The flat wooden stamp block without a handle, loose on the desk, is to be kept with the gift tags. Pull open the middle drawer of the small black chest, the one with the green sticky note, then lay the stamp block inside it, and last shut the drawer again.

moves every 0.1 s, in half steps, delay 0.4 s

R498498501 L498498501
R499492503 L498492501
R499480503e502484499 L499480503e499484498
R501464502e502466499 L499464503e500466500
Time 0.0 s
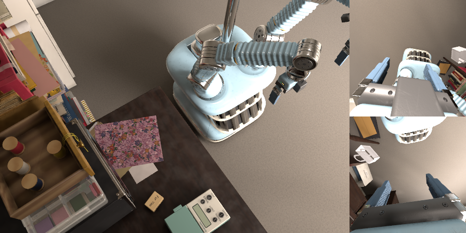C564 R595743387500600500585500553094e533724417 L663743427500600500416500446094e643723494

R498450501e504456499 L499450503e501456497
R498444501e508458498 L500444500e501458491
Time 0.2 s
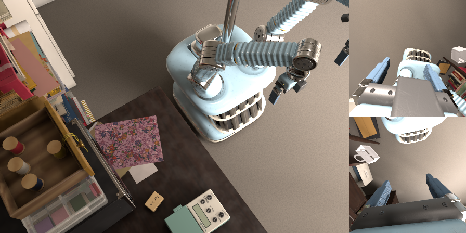C564 R595743387500600500585500553094e533724417 L663743427500600500416500446094e643723494

R498450501e505458496 L500448500e500458494
R501454502e501458497 L498454501e499456498
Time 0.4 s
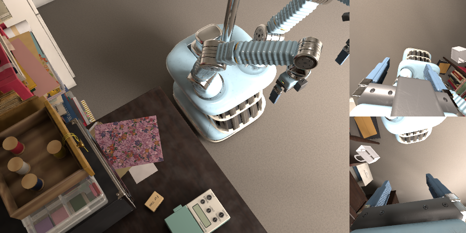C564 R595741387500600500585500553094e533723417 L663741427500600500416500446094e643722493

R500454500e500456500 L499454503e500456500
R498452501e502456499 L499454503e500456500
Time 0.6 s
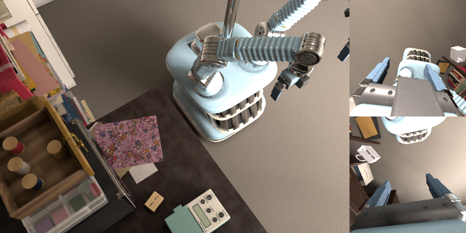C564 R595735387500600500585500553094e533718417 L663735427500600500416500446094e643717493

R498454501e502456499 L500452500e501456497
R499460503e496456499 L498460501e501456502
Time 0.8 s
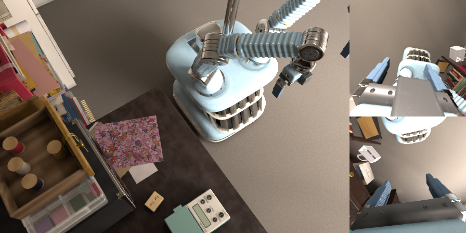C564 R595730387500600500584500554094e534714417 L663730427500600500416500446094e643713493

R501474502e492462500 L498474501e500462508
L499488503
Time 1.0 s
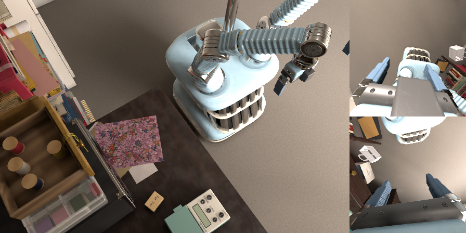C564 R595726387500600500585500553094e534710417 L663726427500600500416500446094e643708493

R498496501
hold
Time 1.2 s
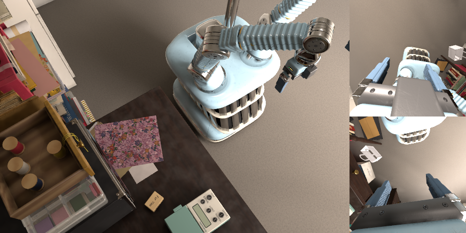C564 R595721387500600500585500553094e534705417 L663721427500600500416500446094e643704493

L498496501
hold
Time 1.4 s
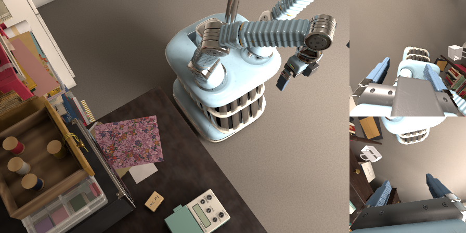C564 R595719387500600500584500554094e533701417 L663719427500600500416500446094e643700494

R498496501500500500478
R484498490498496501500
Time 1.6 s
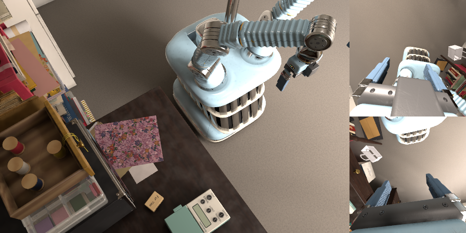C564 R595719387500600500585500553094e533700417 L663719427500600500416500446094e643699494

R466498477496492501500
R444498461495486504500
R430498449494480506500
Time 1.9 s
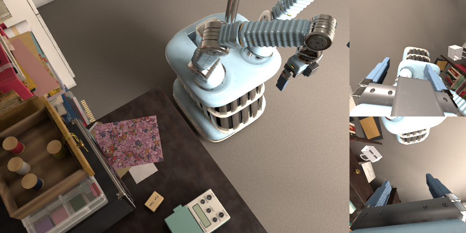C564 R595719387500600500584500553094e533700417 L663719427500600500416500446094e643699494

R418498439492474509500
R411498435492470509500
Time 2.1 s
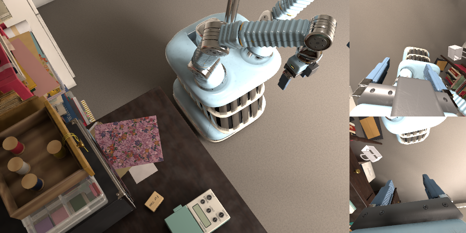C564 R594719386499600500584501554072e532700417 L663719427500600500416500446094e643699494

R408498432490468509500
R408500432491468511500
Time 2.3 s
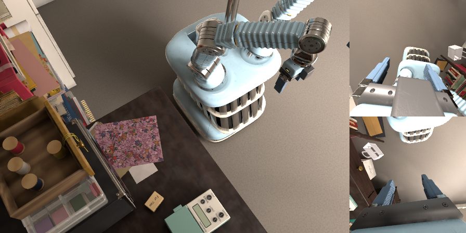C564 R589719382499600498581502558072e529700417 L663719427500600500416500446094e643699494

R406500433490466514500
R408500432490464516500
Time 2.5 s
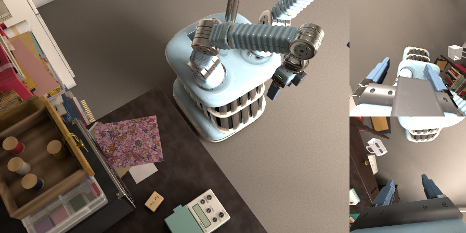C564 R581720376496600495576506565072e525700418 L663719427500600500416500446094e643699494

R406502433491462518500
R406502433491460518500
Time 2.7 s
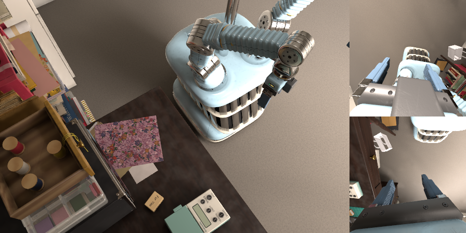C564 R572720369494600492568510573072e521700419 L663719427500600500416500446094e643699494

R406502433491460519500
R406502433492458521500
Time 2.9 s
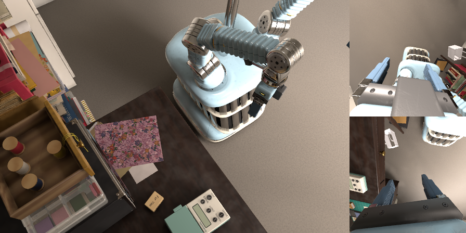C564 R562720362491599488558515580072e518700419 L663719427500600500416500446094e643699494

R408504432493458523500
R406504433493458523500
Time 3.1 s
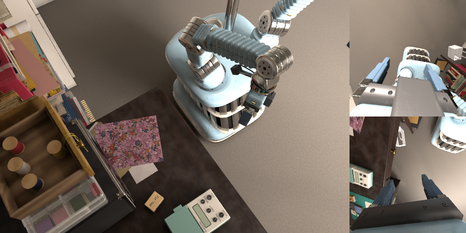C564 R553721355487598484546520587072e516700420 L663719427500600500416500446094e643699494

R407506430493458525500
R408508432494456527500
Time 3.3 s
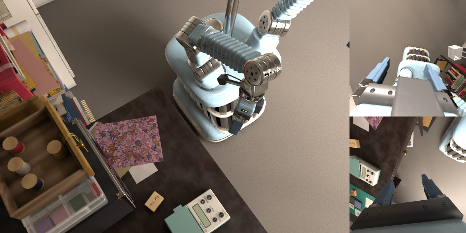C564 R543721348484596479531525592072e514700420 L663719427500600500416500446094e643699494

R408510432497456530500
R408510432497456530500
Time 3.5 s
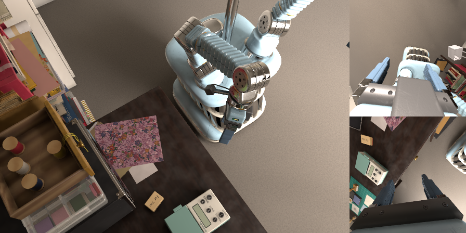C564 R533722341480595475515529595072e513700420 L663719427500600500416500446094e643699494

R410512432497456532500
R410514432497454537500
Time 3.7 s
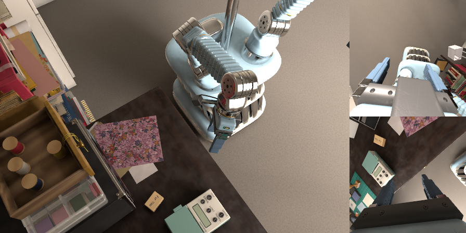C564 R524723334476592469499531595072e511701420 L663719427500600500416500446094e643699494

R410518432498454540500
R414522432500456540500
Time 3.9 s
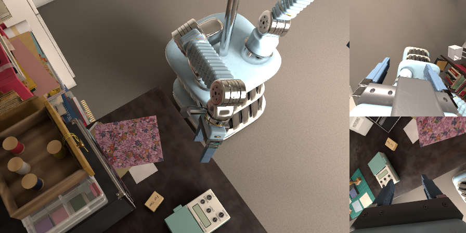C564 R514724327472589465480531593072e510701419 L663719427500600500416500446094e643699494

R427528441501460537500
R441528451502464535500
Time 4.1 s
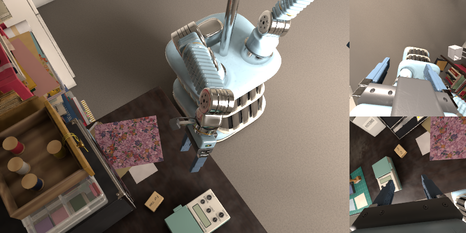C564 R505726319469586460463528589072e510702417 L663719427500600500416500446094e643699494

R462526466501472529500
R478522477500480521500
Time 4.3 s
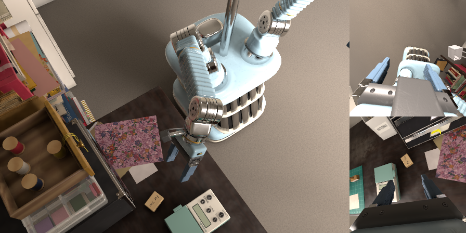C564 R495728312464581454445522581072e509703416 L663719427500600500416500446094e643699494

R490512488499490511500
R499504496
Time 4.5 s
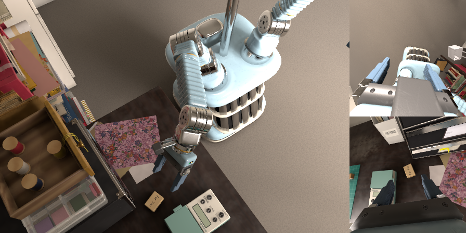C564 R487731306461577449432513572072e508704414 L663719427500600500416500446094e643699494

hold
hold
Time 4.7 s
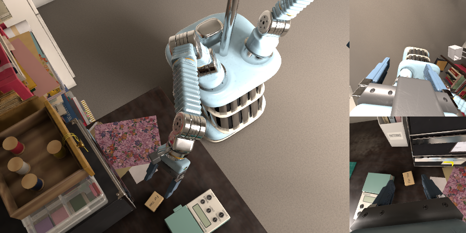C564 R482734302458573446424504565072e507705413 L663719427500600500416500446094e643699494

hold
hold
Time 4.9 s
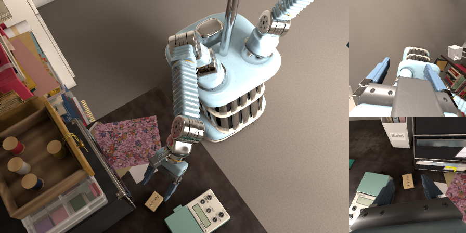C564 R481736300457571444421500561072e507705413 L663719427500600500416500446094e643699494

hold
R501492504
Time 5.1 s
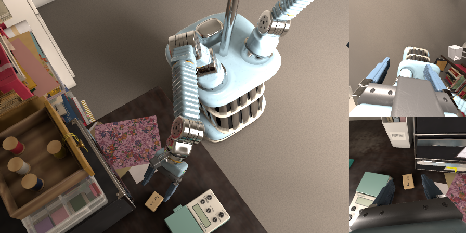C564 R481737300457571444421500561072e507705413 L663719427500600500416500446094e643699494

hold
R501492504
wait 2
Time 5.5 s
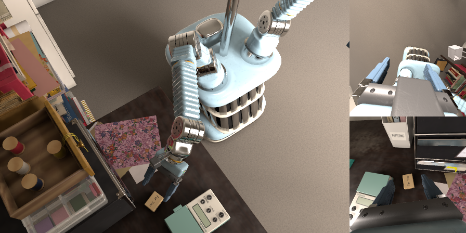C564 R481737300457571444421500561072e507705413 L663719427500600500416500446094e643699494

R496506495500500500486
R494518487500498500500
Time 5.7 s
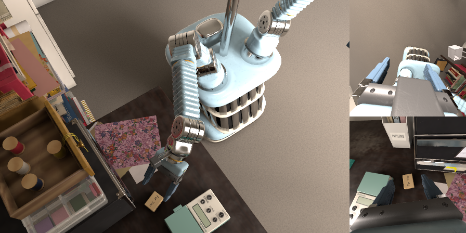C564 R481736300457571444421500561072e507705413 L663719427500600500416500446094e643699494

R492534481
R490542482
R488546483
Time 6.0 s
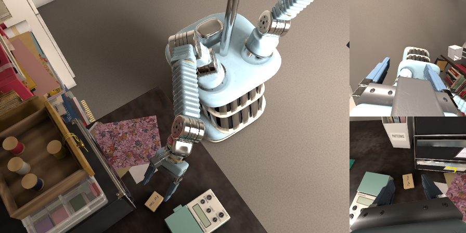C564 R481736300457571444421500561071e507705413 L663719427500600500416500446094e643699494

R491544486501498502500
R495536491
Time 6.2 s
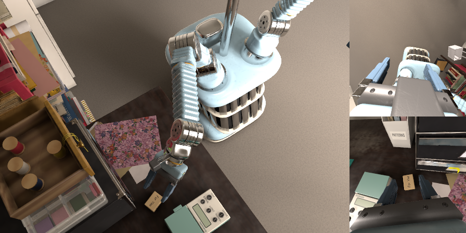C564 R481739298457571444420500560058e507706412 L663719427500600500416500446094e643699494

R496528495
R495516497
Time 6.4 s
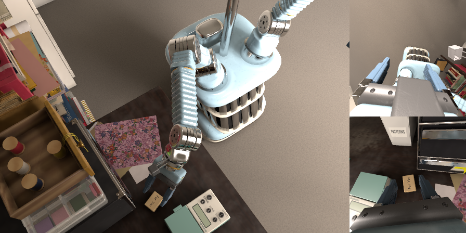C564 R480744296458571444420500560058e507707410 L663719427500600500416500446094e643699494

R497508499500500500466
hold
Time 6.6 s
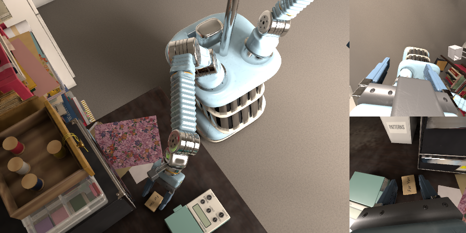C564 R479749295457571444420499560058e507707408 L663719427500600500416500446094e643699494

R501500502
hold
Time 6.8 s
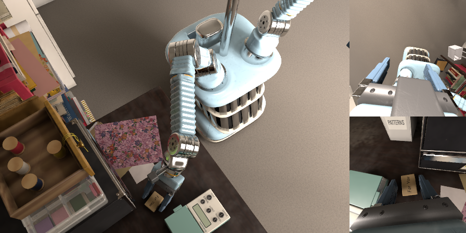C564 R478752294457571444420499560058e506708407 L663719427500600500416500446094e643699494

hold
hold
